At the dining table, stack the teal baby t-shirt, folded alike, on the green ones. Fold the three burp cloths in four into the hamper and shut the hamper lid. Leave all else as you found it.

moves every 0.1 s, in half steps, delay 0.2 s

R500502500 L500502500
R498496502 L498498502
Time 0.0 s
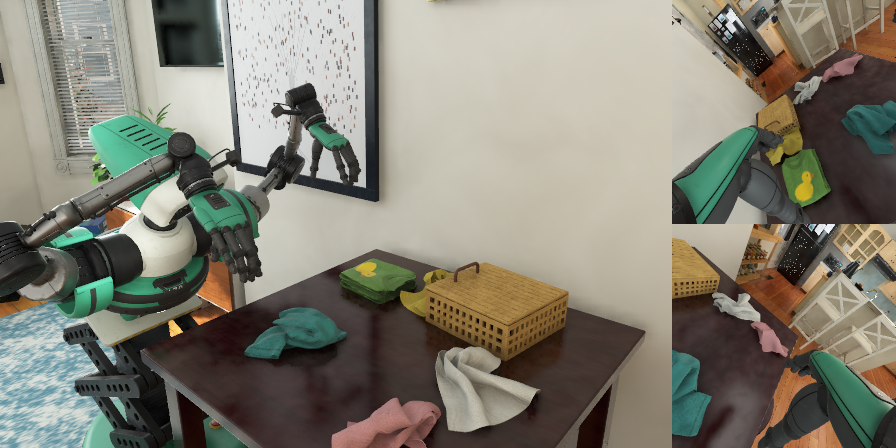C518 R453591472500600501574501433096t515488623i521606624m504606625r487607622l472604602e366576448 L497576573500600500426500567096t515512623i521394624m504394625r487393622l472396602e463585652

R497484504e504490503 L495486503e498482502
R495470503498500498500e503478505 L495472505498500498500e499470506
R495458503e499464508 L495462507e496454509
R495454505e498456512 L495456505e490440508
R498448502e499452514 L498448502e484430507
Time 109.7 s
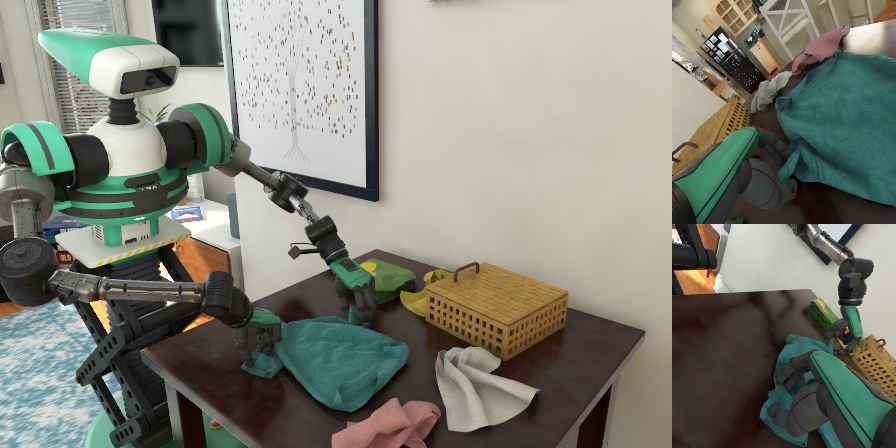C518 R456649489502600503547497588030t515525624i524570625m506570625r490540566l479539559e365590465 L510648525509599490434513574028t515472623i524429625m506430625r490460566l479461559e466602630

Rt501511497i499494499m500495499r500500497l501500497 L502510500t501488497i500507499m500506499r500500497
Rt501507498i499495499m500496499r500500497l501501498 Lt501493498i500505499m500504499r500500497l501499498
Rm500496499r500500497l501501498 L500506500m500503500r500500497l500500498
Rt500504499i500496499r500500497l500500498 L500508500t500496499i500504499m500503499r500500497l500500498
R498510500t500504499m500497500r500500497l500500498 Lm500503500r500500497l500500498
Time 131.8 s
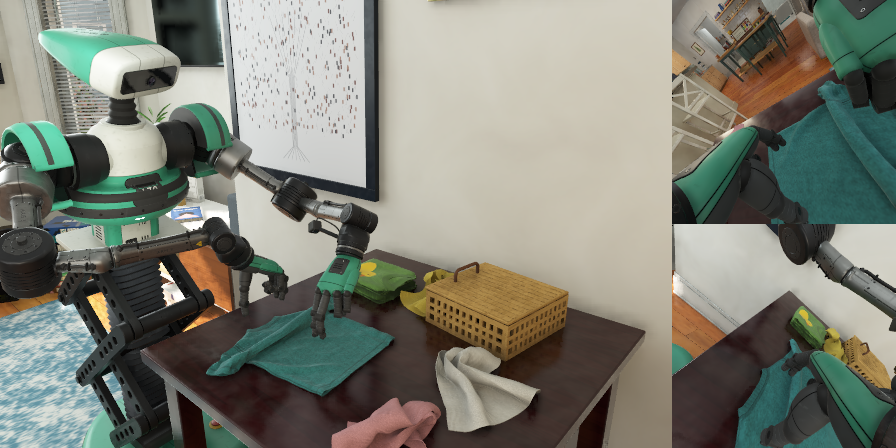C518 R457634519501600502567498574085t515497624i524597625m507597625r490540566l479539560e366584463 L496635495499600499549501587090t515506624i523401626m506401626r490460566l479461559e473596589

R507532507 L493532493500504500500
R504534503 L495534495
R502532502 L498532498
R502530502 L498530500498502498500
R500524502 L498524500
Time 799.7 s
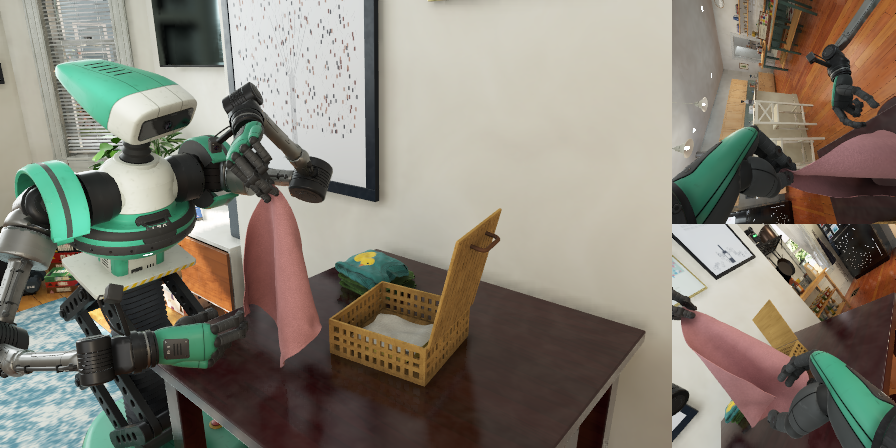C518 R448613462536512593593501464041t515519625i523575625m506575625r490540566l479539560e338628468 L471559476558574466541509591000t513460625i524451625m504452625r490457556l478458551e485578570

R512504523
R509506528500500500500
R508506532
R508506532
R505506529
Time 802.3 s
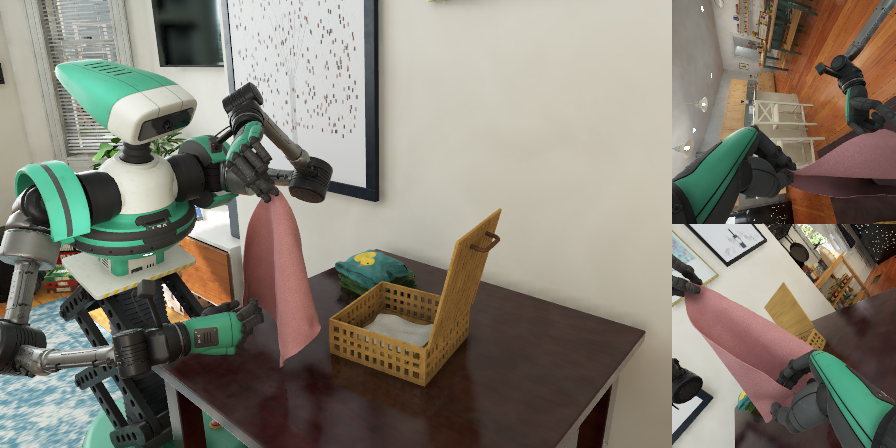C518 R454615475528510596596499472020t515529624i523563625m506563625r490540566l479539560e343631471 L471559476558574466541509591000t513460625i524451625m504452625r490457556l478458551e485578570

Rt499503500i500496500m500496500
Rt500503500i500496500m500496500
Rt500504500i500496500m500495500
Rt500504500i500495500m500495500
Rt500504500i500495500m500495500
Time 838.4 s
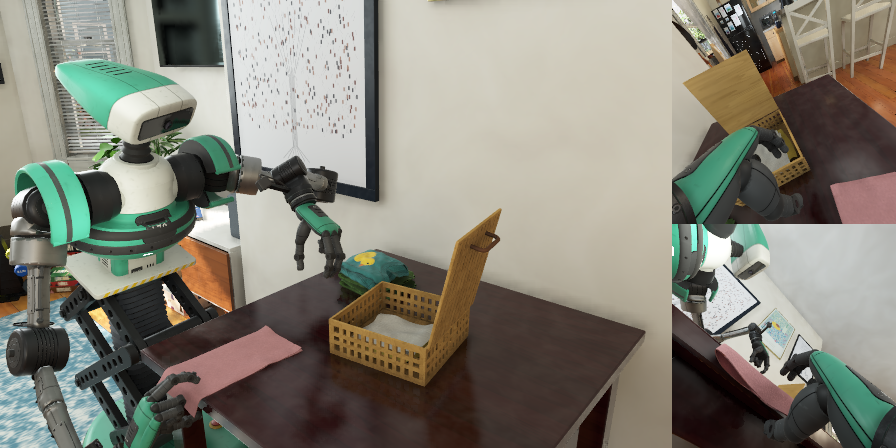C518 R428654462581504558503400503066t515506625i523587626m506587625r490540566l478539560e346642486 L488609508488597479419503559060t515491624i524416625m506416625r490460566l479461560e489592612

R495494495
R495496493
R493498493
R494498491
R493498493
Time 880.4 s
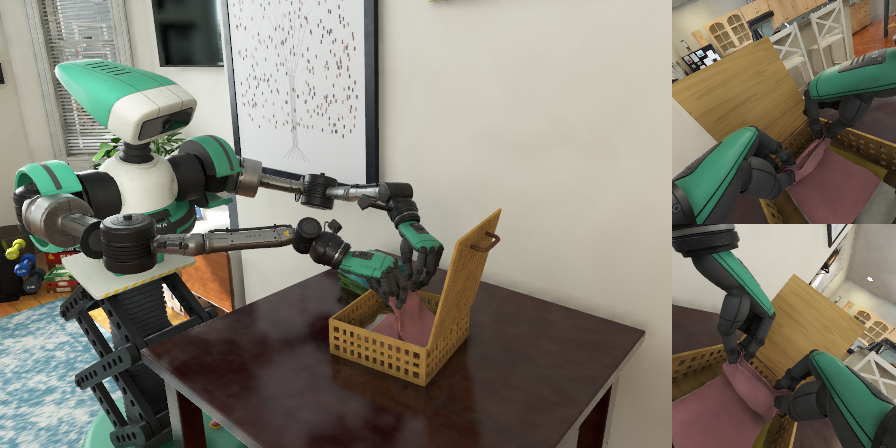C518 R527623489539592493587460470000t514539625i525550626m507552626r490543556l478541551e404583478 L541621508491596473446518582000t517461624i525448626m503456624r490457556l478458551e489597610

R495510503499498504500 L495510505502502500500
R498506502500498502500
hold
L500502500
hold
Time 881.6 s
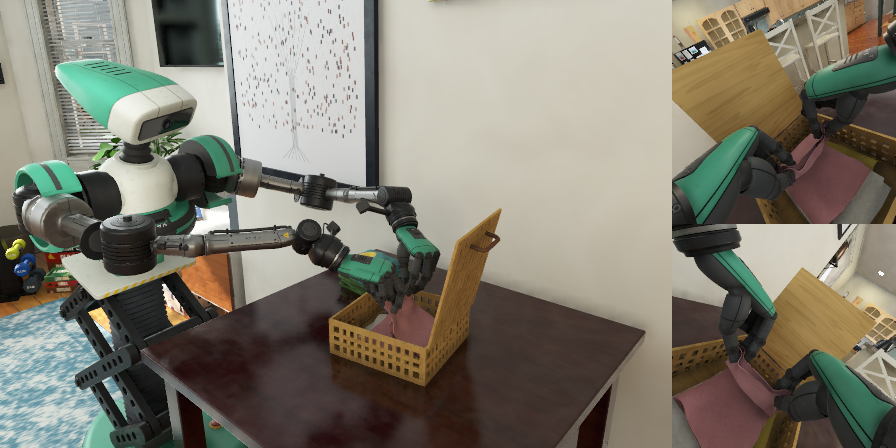C518 R525625491535594495589465471000t514539625i525550626m507552626r490543556l478541551e404583478 L539624509489596475448516584000t517461624i525448626m503456624r490457556l478458551e488598612

R491512503501498504500 L493514505
R491512503501498504500 L493516507502502502500
R491512503501500504500 L493514507504502503500
R493512503501500504500 L495514507504502501500
R493514503501498504500 L495514505504502501500
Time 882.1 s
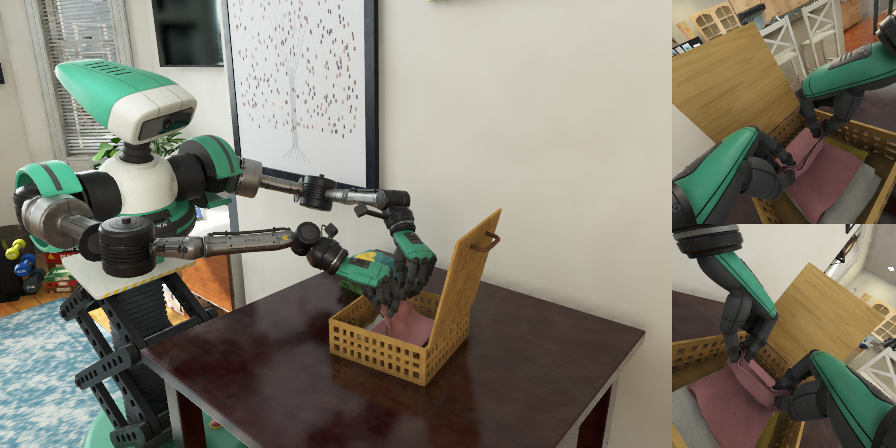C518 R523628492531595497591469473000t514539625i525550626m507552626r490543556l478541551e404584477 L537627511486596477449513585000t517461624i525448626m503456624r490457556l478458551e488598613

R493514503499498504500 L495516505504502501500
R493512503499498504500 L495516505504502503500
R493514503501496504500 L495516507504502503500
R493514503501496504500 L495516507
R494514501501498504500 L495516505504502501500
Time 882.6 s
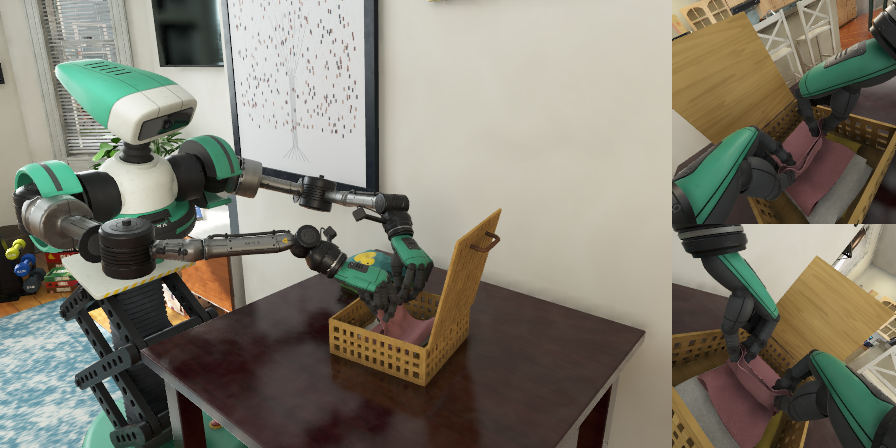C518 R522631493528596497592472474000t514539625i525550626m507552626r490543556l478541551e403585477 L535630512485597480450510586000t517461624i525448626m503456624r490457556l478458551e488599613

R494512501501498504500 L497514506e502492500
R496512501 L497512504504500503500
R496510501500498502500 L497510504
R496508499 L499512504502500500500
R498504498
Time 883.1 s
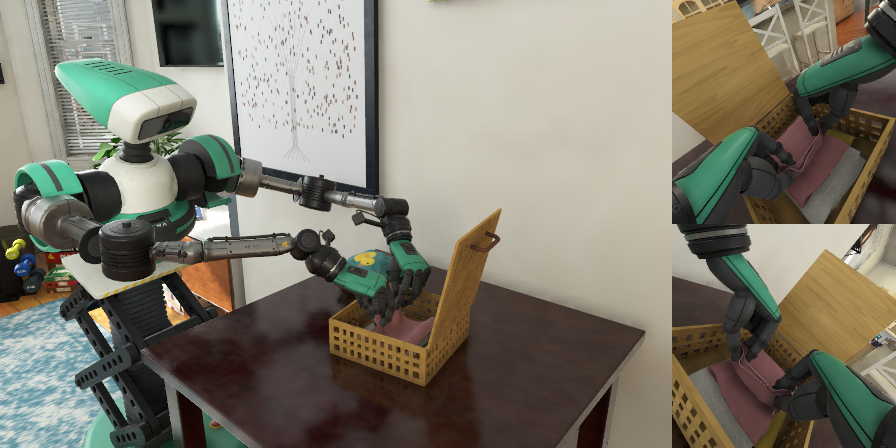C518 R520634495524597499594476476000t514539625i525550626m507552626r490543556l478541551e403586478 L534634513483597483451506587000t517461624i526448626m503456624r490457556l478458551e487599614

hold
hold
L500502502m502505497
R498500500t502511495i497497498m499498497r500499502l500499501 Lt499491496i497503498m503498499r500501502l500501501
Rt501495499i499510501m500511500r500499504l501499503 L499500504t498506499i500489500m502485501r500501504l500501503
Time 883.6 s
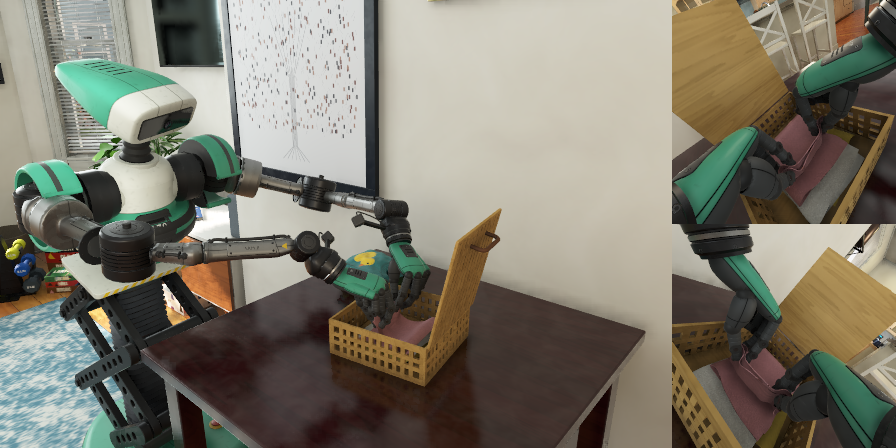C518 R520635495523597500594477477000t514539625i526550626m507552626r490543556l478541551e403586478 L534635513482597484451505587000t517461624i526448626m503456624r490457556l478458551e487599614

R498500500t501483500i499518500m500518500r500498508l501498507 Lt497517501i499486500m501475501r500502507l501503506
Rt500480500i500520499m500519500l500499504 Lt496521501i500483499m500477501r500501505l501502507
R498500502t500486500i499514499m500511500 L498500500t499514501i499489500m500485500
R498498502i499506500r500500502l500500502 L496500499t500505500m500495500r500500502
Rt500499500r500500502l501499503 L496500501r500500502
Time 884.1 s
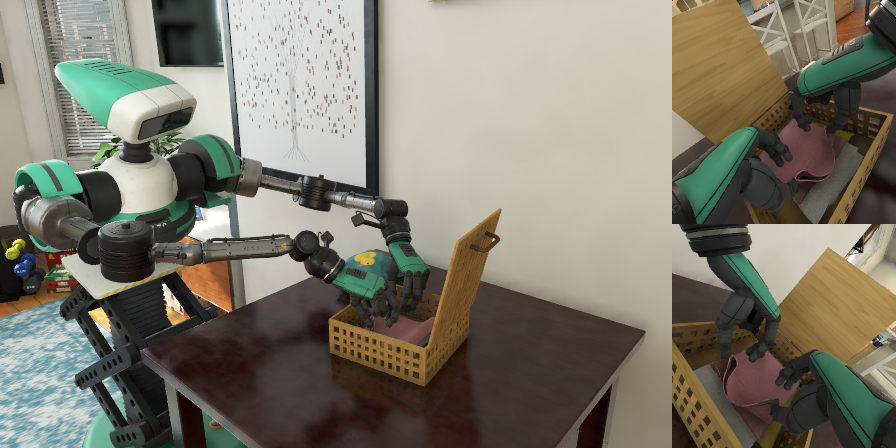C518 R519635495523597499594477477031t515524624i524569625m506571625r490540564l478539557e403586477 L533635514482597484451505587031t515477624i525431625m506430625r490459563l479461558e487599614

R499500504 L498500502r500500502
Rl500500501
R498500502 L498500502r500501501
R498500502
R498500502 L498500502
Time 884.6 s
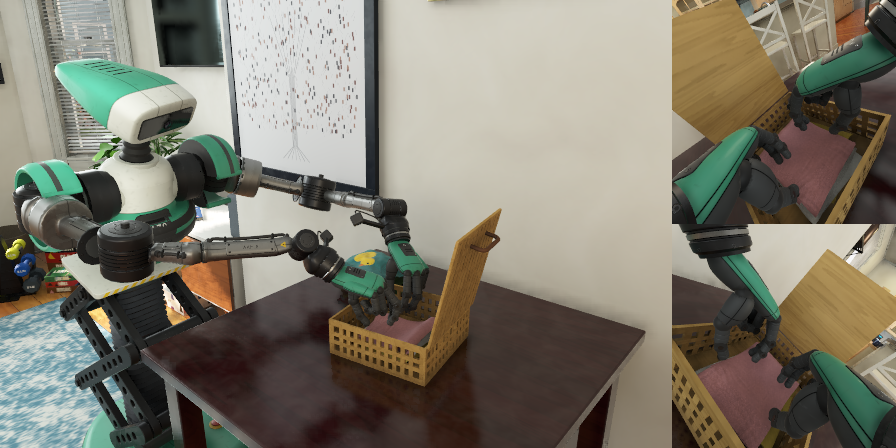C518 R519635495523597499594477477036t515521624i523572626m507573625r490540566l479539559e403586477 L533634514482597484451505587036t515479624i524428626m506427625r490459565l479461559e487599615

hold
hold
hold
R498494502 L498494500
R497488504 L498488502
R497482504 L497482504
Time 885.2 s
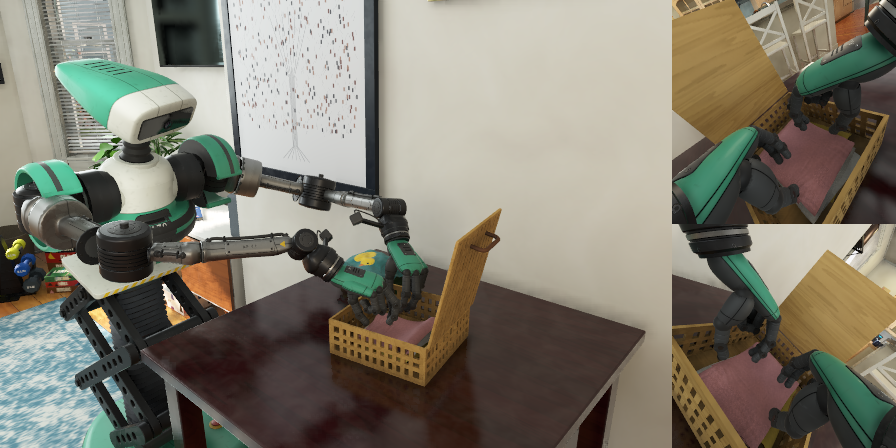C518 R519634495523597499594477477036t515521624i523572626m507573625r490540566l479539559e403586477 L533634514482597484451505587036t515479624i524428626m506427625r490460566l479461559e487599615

R495478503e499478494 L495478503
R496474501 L496472501
R498470500 L498470502
R498470500 L500470502
R496470499 L500470502
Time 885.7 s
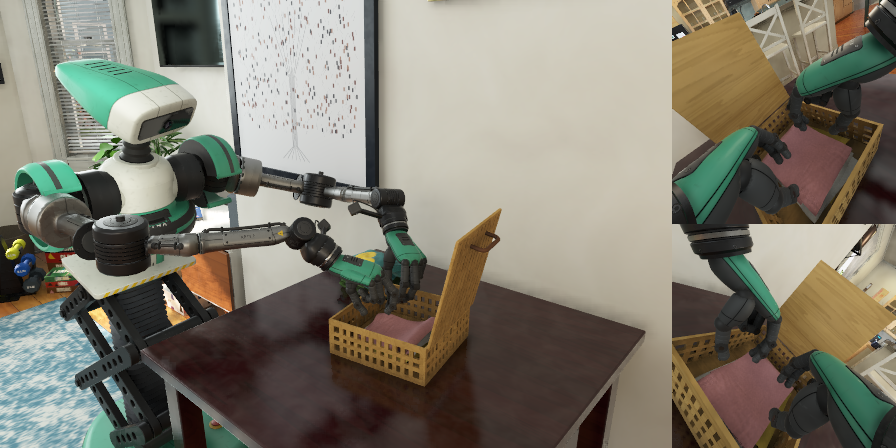C518 R518628496524597499594477477036t515521624i523572626m507573625r490540566l479539559e402582475 L532628515482597484451505587036t515479624i524428626m506427625r490460566l479461559e488597616

R496470497 L502470502
R497470495 L502470502
R495470495 L501472504
R493470495 L503472505
R493474493 L503472505
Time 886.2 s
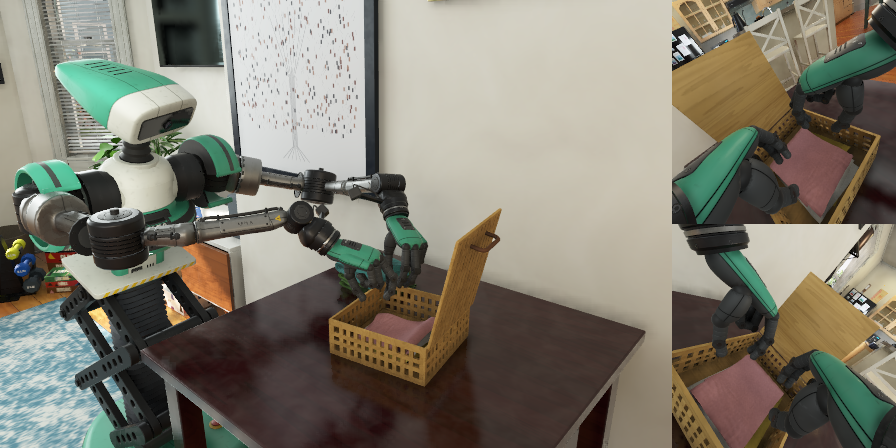C518 R517619495524597499594477477036t515521624i523572626m507573625r490540566l479539559e401579474 L532619515482597484451505587036t515479624i524428626m506427625r490460566l479461559e488594615

R495478493 L503476505
R495482493 L503482505
R497486495 L504486503
R498492498 L502494502
hold
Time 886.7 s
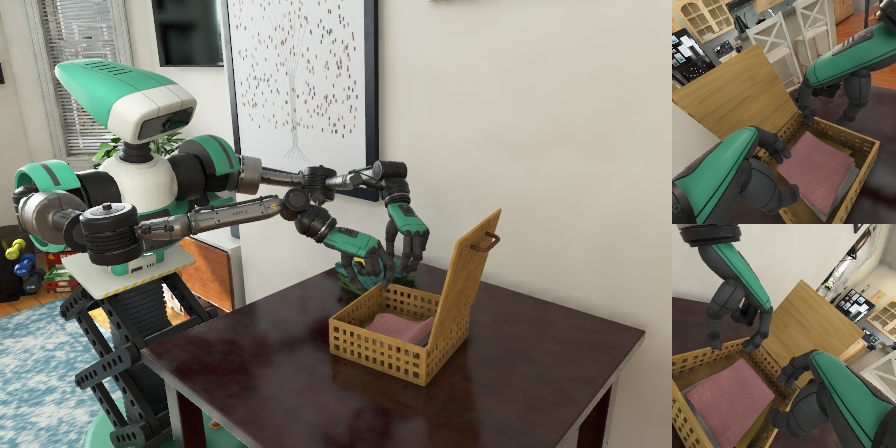C518 R516613493524597499594477477036t515521624i523572626m507573625r490540566l479539559e400576472 L533612517482597484451505587036t515479624i524428626m506427625r490460566l479461559e489592615

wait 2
Lt500501500i500498500
Lt500508501i500490502m500495501r500501505l500500501
Lt500519502i499482502m500484502r499498527l501502514
Lt500527500i497474499m499477502r497473550l499490538
Lt500524497i497477497m498477500r497439547l493458546
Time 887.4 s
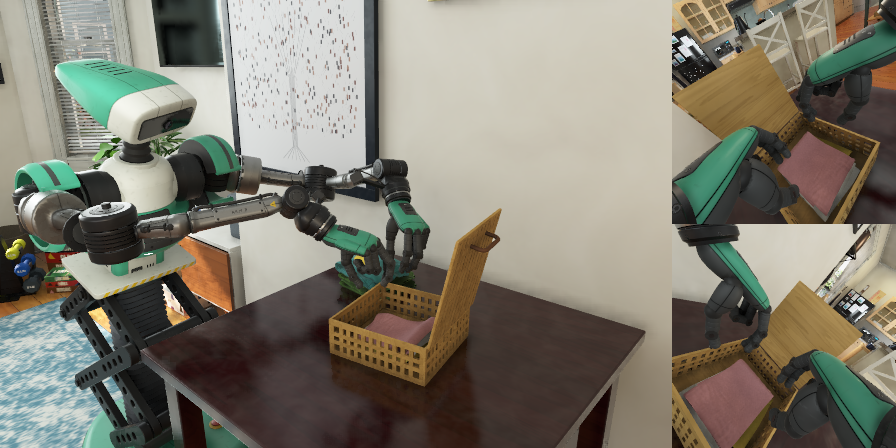C518 R516612493523597499594477477036t515521624i523572626m507573625r490540566l479539559e400575472 L533612517482597484451505587041t515481625i524424626m506426626r490460567l479461560e489592615

Lm498482498r499441526l492438528
Lm499489498r500466505l495450505
Lr500486498l499474493
Lr500492499l500490495
hold
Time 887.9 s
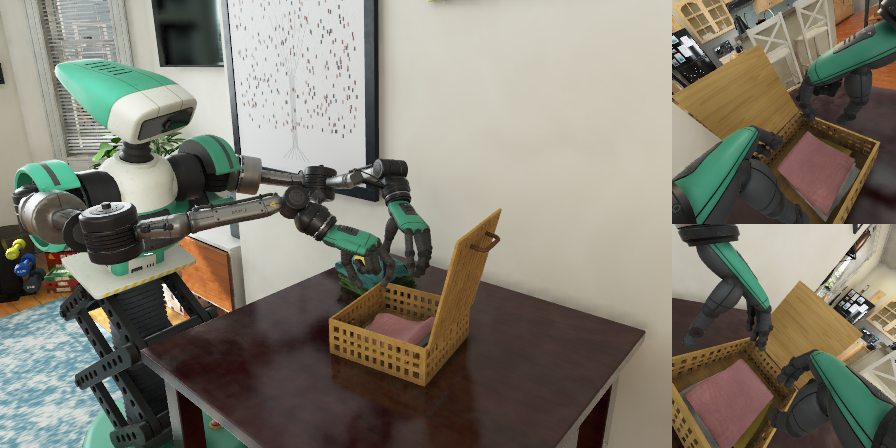C518 R516612493523597499594477477036t515521624i523572626m507573625r490540566l479539559e400575472 L533612517482597484451505587096t515511623i521396625m504395626r488401623l472406607e489592615

R496502499e500488498 L500498498t500492502i500503501m500503500r500504500l500504502
R489498496502502502500 L503486492499498496500t500490502i500509501m500509500r500511500l500505502
R477494492502504502500 L506472487497492493500t500492501i500509500m500511500r500511500l500504502
R466488488500504502500 L509458481496488491500t500496500m500504500r500504500l500501501e506480489
R458486484500506502500 L512450476494486487500t500498500i500497498m500504500r500502500e507478485
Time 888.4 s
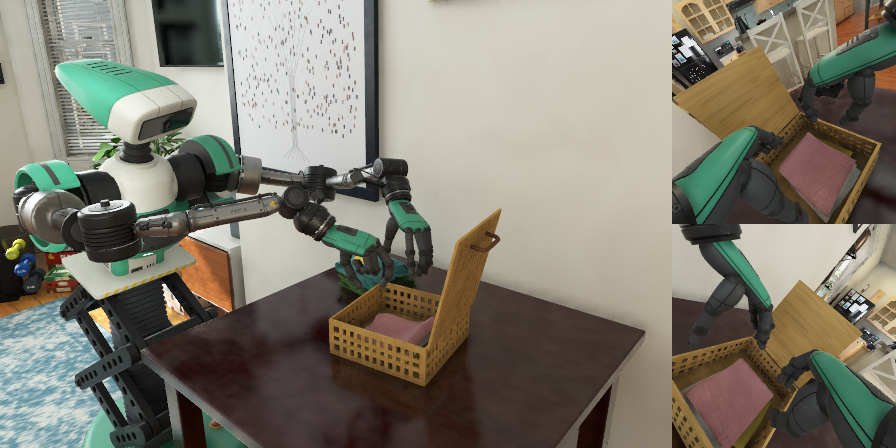C518 R515612493523597500595478476036t515521624i523572626m507573625r490540566l479539559e399574472 L534610516484597484451506587091t515506625i521401626m504398626r488400622l473403606e489592614

R452486483502508502500 L514444470493484484500t500501500i500496499m500500499e506480479
R448486483501508504500 L516444468493482484500t500495501i500501501m500502500e507480475
R446484482501506504500 L516446468493482484500t500499500i500503500m500501500
R444486482501506504500 L516450468493482484500t500495500i500503500m500502500
R442486482501508504500 L516454468491480482500t500490501i500505501m500503500
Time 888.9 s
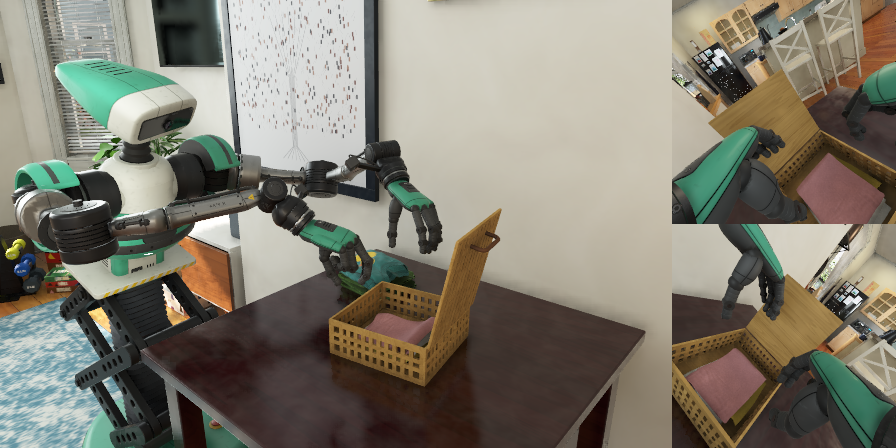C518 R505608489521598499593479471036t515521624i523572626m507573625r490540566l479539559e391571464 L537598510496597478442515580083t515502625i521403625m504404625r488405622l473405607e491587609

R442488484501508504500 L516462468491482482500t500502499i500499500m500501500l500499500
R442488484502508502500e456484476 L516470468493484484500t500505499m500499500
R442488484502508502500 L516476468494486487500
R442488484499508504500 L514480466494488487500m500499500
R440490483497506504500 L514484466496492489500
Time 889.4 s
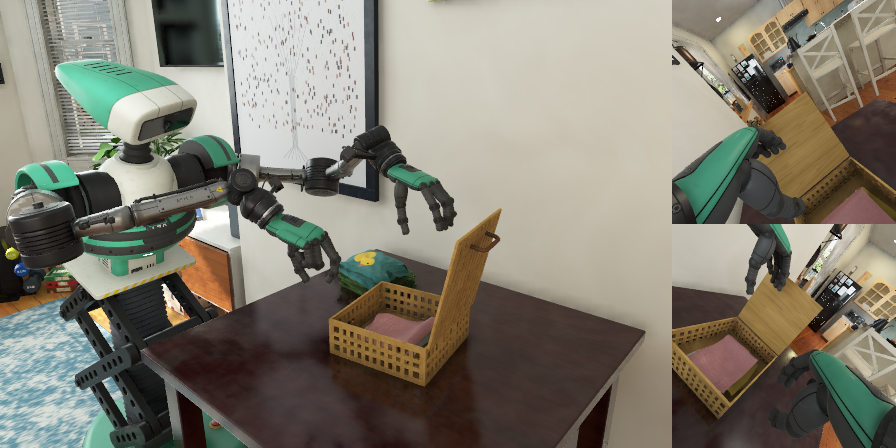C518 R488603483519598498591482463036t515521624i523572626m507573625r490540566l479539559e379569456 L544584500516594472432532566077t515498625i521406626m504406625r488405622l472404607e492584602

R440488485498506502500 L514486466496492489500
R438488485498506502500 L512484466496492489500
R438490485498506502500e450486487 L512486466496494489500
R438490485500508502500 L514488468496494489500
R437492487499508504500 L514490468496492489500
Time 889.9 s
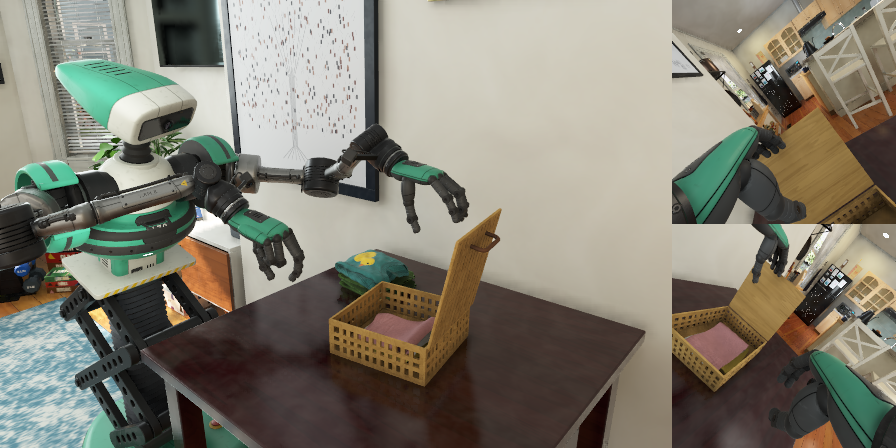C518 R471599479517598495589483458036t515521624i523572626m507573625r490540566l479539559e366568450 L548579490529591470430541558080t515500624i521405626m504406625r488405622l473405607e491582592

R435494486497506504500 L515492470498492489500
R435496486498506502500 L517496473498494489500
R437496487498506502500 L517496475496494491500
R437500487500506502500 L518498477497496493500
R437502487500504502500 L522500478499498496500
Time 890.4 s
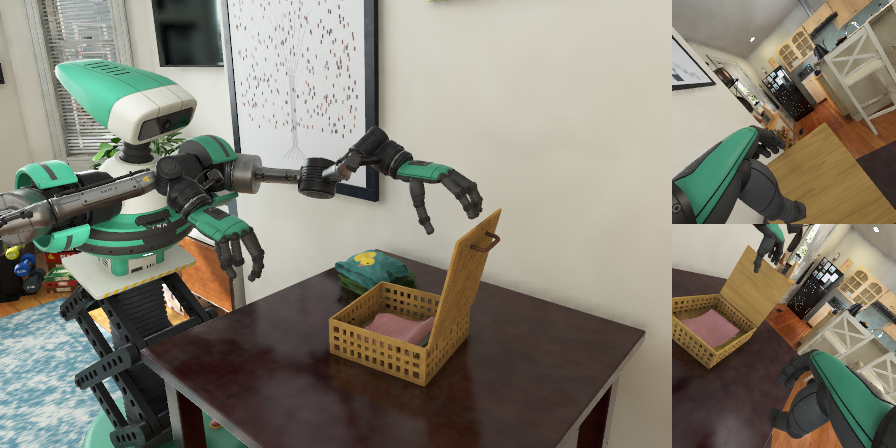C518 R454597474516599493586483452036t515521624i523572626m507573625r490540566l479539559e351567448 L553576482539587470431549553080t515500624i521405626m504406625r488405622l473405607e490580583

R437502487500504502500e433498502 L522500480498498498500
R437502487 L522500482
R443502490500502500500 L521500485
R449502491500502500500 L519502487
R459502491 L516502491
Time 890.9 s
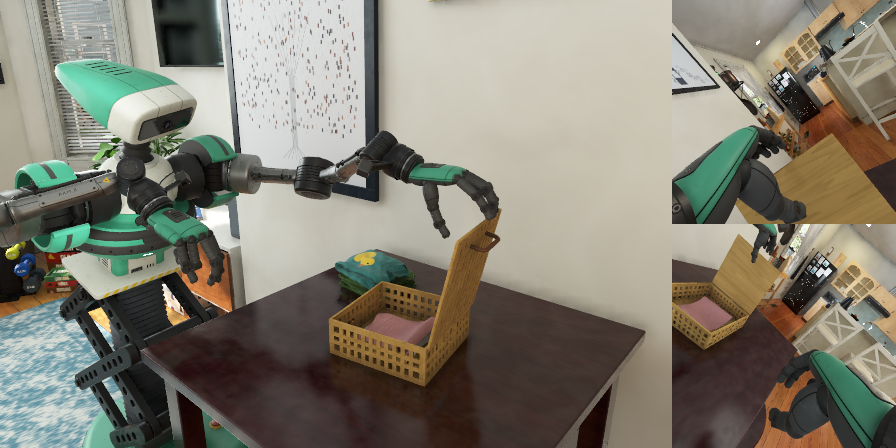C518 R436596470514599491584483449036t515521624i523572626m507573625r490540566l479539559e333568448 L559575476542585469431552550080t515500624i521405626m504406625r488405622l473405607e487578575

R470502495502502502500 L511500494
R486502498 L506500499
R496502499 L502502500
R500502500500500500500
hold
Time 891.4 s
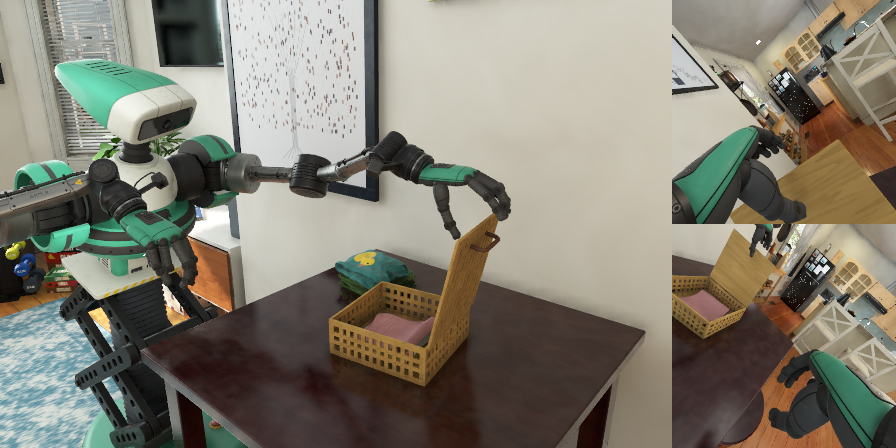C518 R427596469514599491583483447036t515521624i523572626m507573625r490540566l479539559e322570450 L563575473543585469431553550080t515500624i521405626m504406625r488405622l473405607e485576570

hold
L500506502502500500500
L500512502502500502500
L498514500501500504500
L498514500504500503500
L500512500504500503500
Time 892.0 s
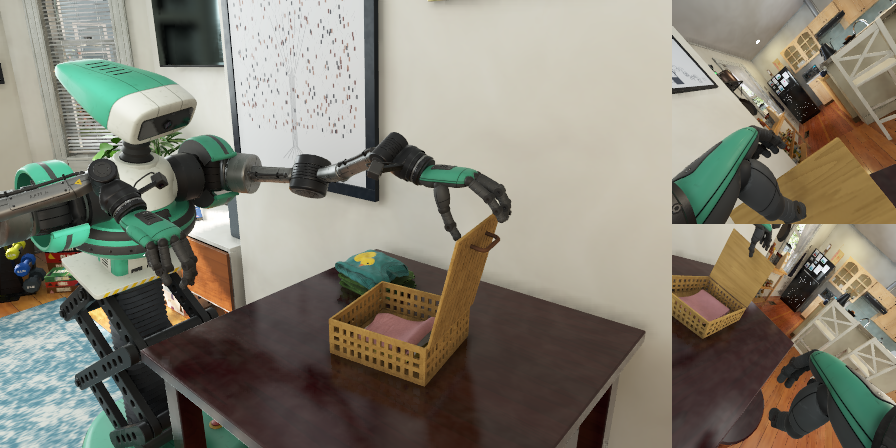C518 R427596468514599491583483447036t515521624i523572626m507573625r490540566l479539559e322570450 L563575474542585470431552551080t515500624i521405626m504406625r488405622l473405607e485576570

L500512502
L500512502502500502500
L502512502501500504500
L500512500501500504500
L498512502502500502500
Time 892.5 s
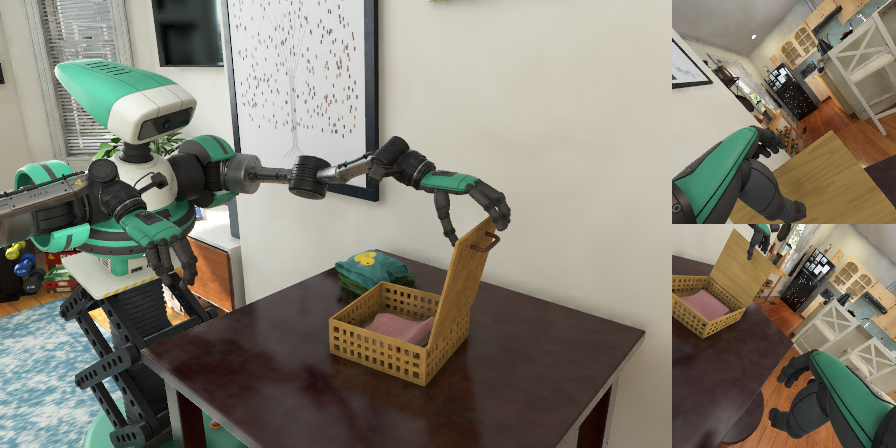C518 R427596468514599491583483447036t515521624i523572626m507573625r490540566l479539559e322570450 L563579474540587471430549552080t515500624i521405626m504406625r488405622l473405607e484576569

L498512502504500503500
L500512502
L500512500502500502500
L500514502502500502500
L500512502502500502500
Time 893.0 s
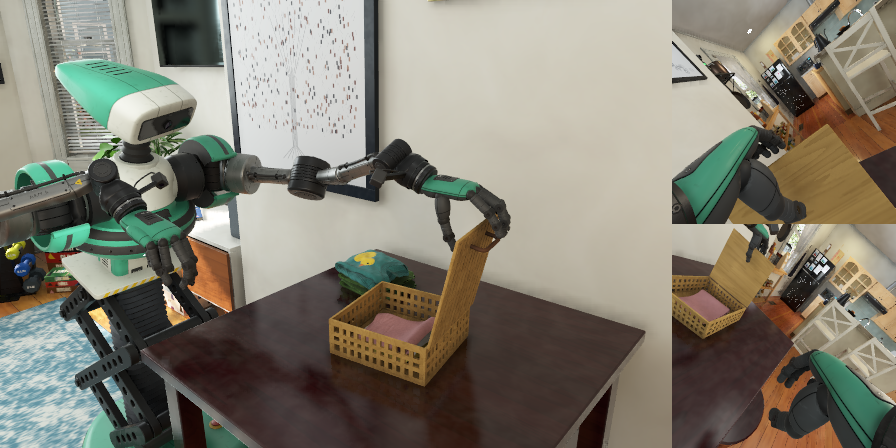C518 R427596468514599491583483447036t515521624i523572626m507573625r490540566l479539559e322570450 L563582474537589473428546553080t515500624i521405626m504406625r488405622l473405607e484577569

L500512502503500505500
L500512500
L498512500502500502500
L500514502502500502500
L500514500502500502500
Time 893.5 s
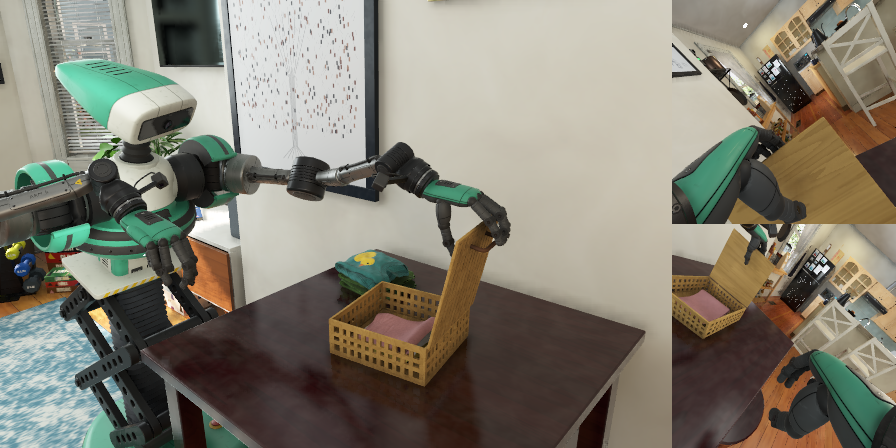C518 R427596468514599491583483447036t515521624i523572626m507573625r490540566l479539559e322570450 L563585474534591475427542554080t515500624i521405626m504406625r488405622l473405607e483577567

L500512500502500502500
L498512502504500503500
L500512502503500505500
L500512500
L498508500
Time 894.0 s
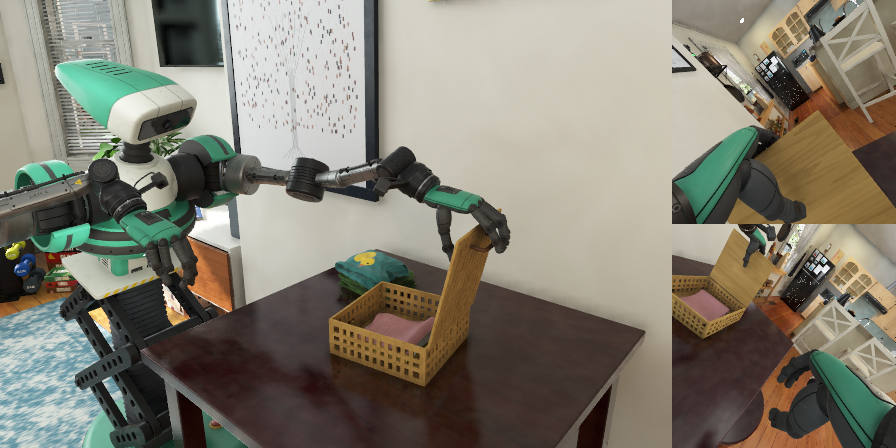C518 R427596468514599491583483447036t515521624i523572626m507573625r490540566l479539559e322570450 L563588474532592477426540554080t515500624i521405626m504406625r488405622l473405607e483577567

hold
hold
hold
L495502503i500501500m500501500l499500500
L490502508502498500500t500499500r500501500e509498516
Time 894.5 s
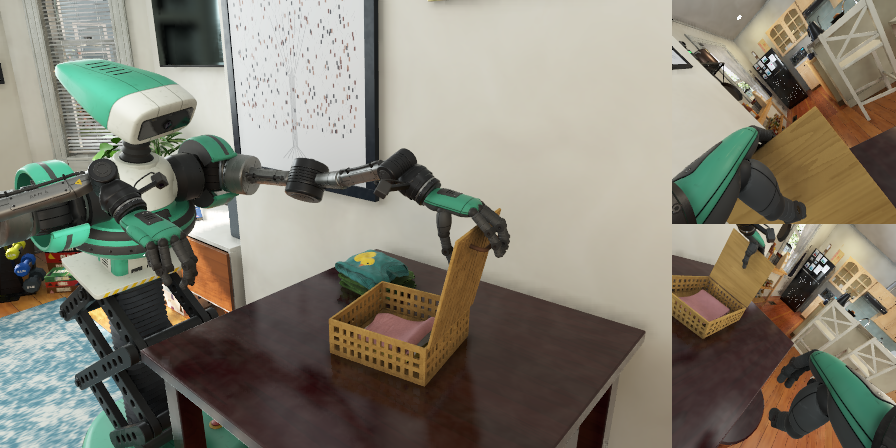C518 R427596468514599491583483447036t515521624i523572626m507573625r490540566l479539559e322570450 L563590474531593478425538555080t515500624i521405626m504406625r488405622l473405607e483577566

L485502514t500495500l500501500e512500523
R500502502 L483500515500498502500t500490501i500503500m500502500r500502500
L481496517t501486501i500506501m500504500
L477496516t500503500i500501500m500501500
L477490516t500507499l499497499
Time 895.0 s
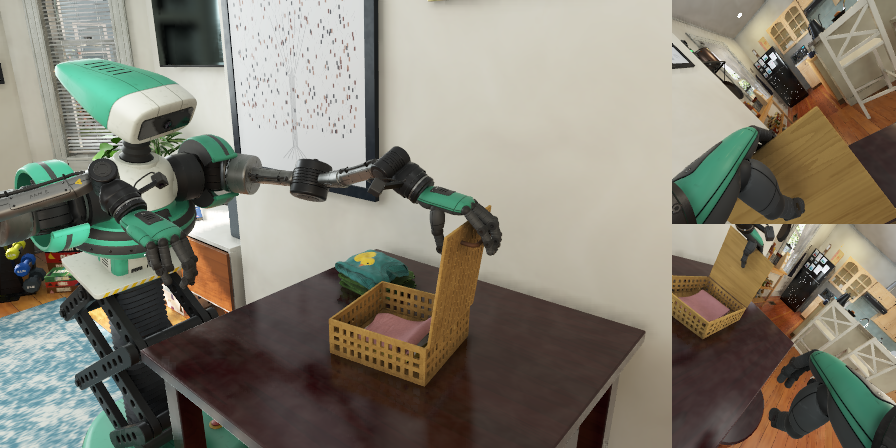C518 R427596468514599491583483447036t515521624i523572626m507573625r490540566l479539559e322569450 L560590476531593479425537554074t515496625i521407626m504407625r488406622l473408608e485578571

L476492518i500499499m500499500r500501500l499498499
L476494518m500501500
L476494518t500499500r500502500
L476496518t500499500r500501500
L476500518i500501500r500501500l499497499
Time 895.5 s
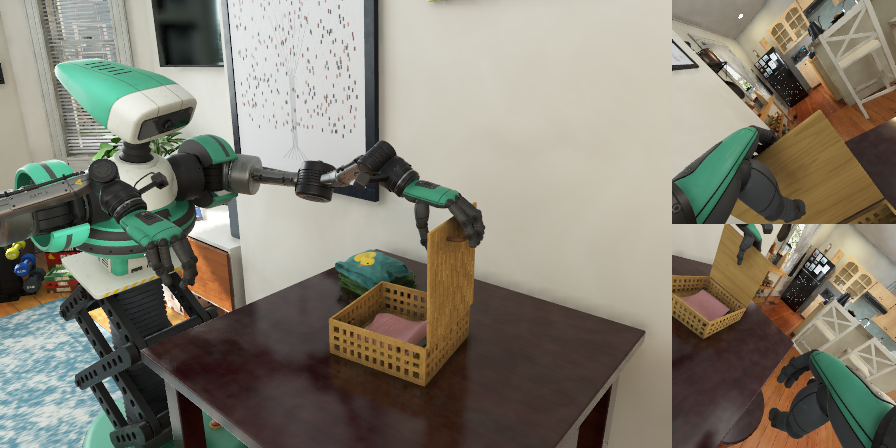C518 R427596469514599491583483447036t515521624i523572626m507573625r490540566l479539559e322569450 L553587481531593478424537554074t515498624i521409625m504409625r488408622l473410609e488581579

L474500518t500499500m500501500l499497499
L474500518m499500500r500501500l499498499
L476502518t500499500m500501500
L476502518t500499500i500501500r500502500l500499500e506496523
L476502518t500499500m500502500
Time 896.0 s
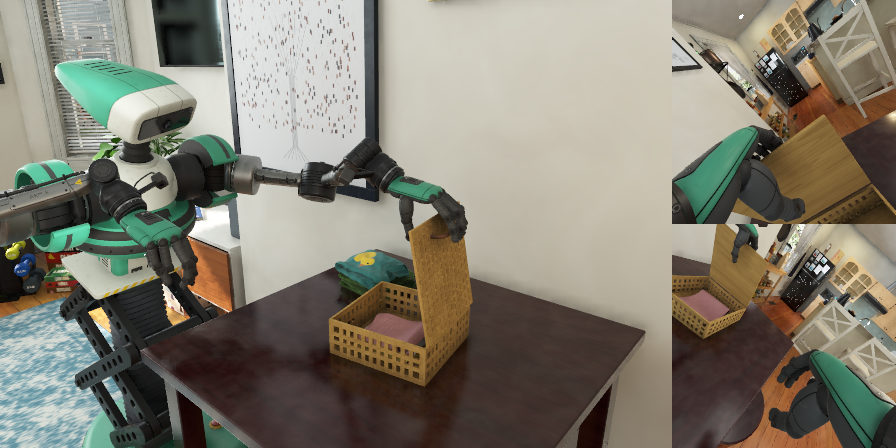C518 R427596469514599491583483447036t515521624i523572626m507573625r490540566l479539559e322569450 L546587486531593479424537554072t515496624i521410625m504409625r488409622l473411609e490584585

L475504516t500498500i500502500m500502500
L476506518
L476506518r500501500l500501500
L476508518m500501500
L477510516t500499500i500501500m500501500r500502500
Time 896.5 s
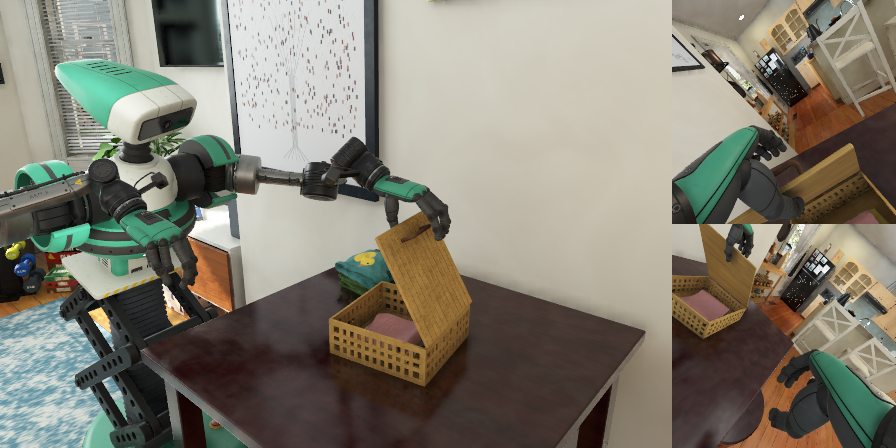C518 R427596469514599491583483447036t515521624i523572626m507573625r490540566l479539559e322570450 L540587491531593478424537554068t515495624i521412625m504412625r488411622l473409609e491585592

L477510516m500501500r500501500
L477512516t500499500r500501500l500501500
L477512516t500498500i500501500m500501500
L477512516t500499500r500501500
L479514517t500494500i500503500m500501500
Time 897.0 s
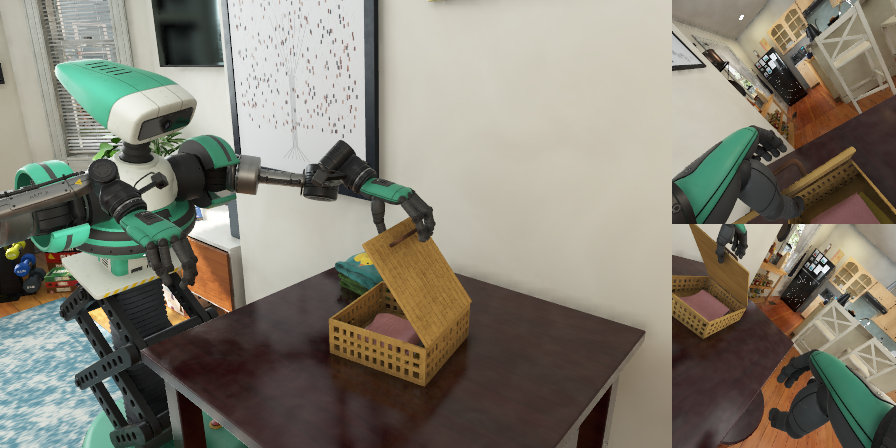C518 R427596469514599491583483447036t515521624i523572626m507573625r490540566l479539559e322570450 L533590495530593479424537554066t515494624i521413625m504413625r488413622l473411609e491587598

L479514517t500498500i500502500m500502500r500502500l500501500
L481514515t500495500i500503500
L483514513t500501500i501500500m500502500l500501500
L486512510t500501500
L491510506
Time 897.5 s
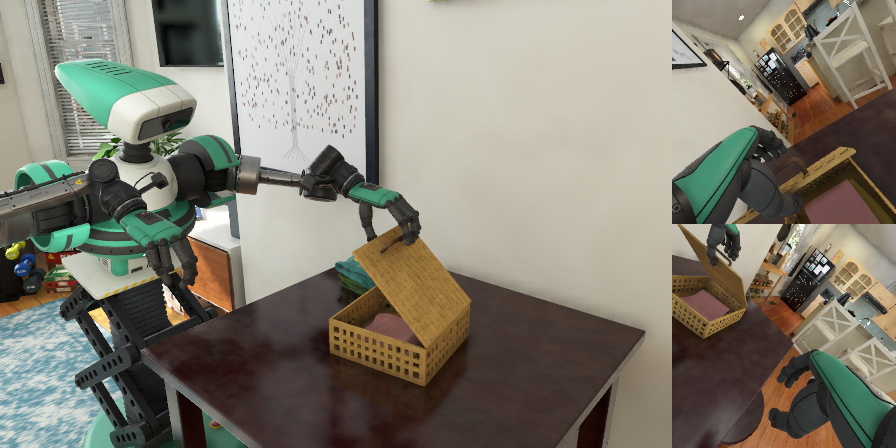C518 R427596469514599491583483447036t515521624i523572626m507573625r490540566l479539559e322570450 L528593500530593479424537554059t515490624i521416625m504415625r488415622l473413609e491589603

L495506503
L498504502
Le502490502
hold
hold
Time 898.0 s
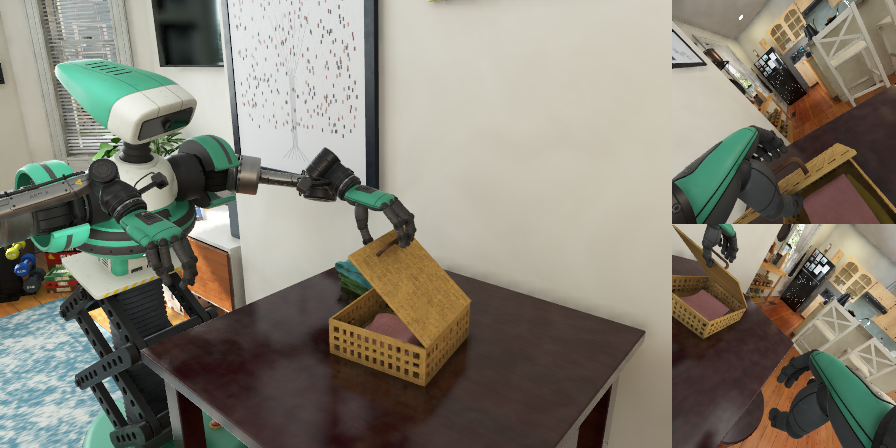C518 R427596469514599491583483447036t515521624i523572626m507573625r490540566l479539559e322570450 L526594501530593479424537554061t515491624i521415625m504416625r488415622l473413609e491590605

L498504502
L495508503
L493512507498502498500
L490514508
L488516508
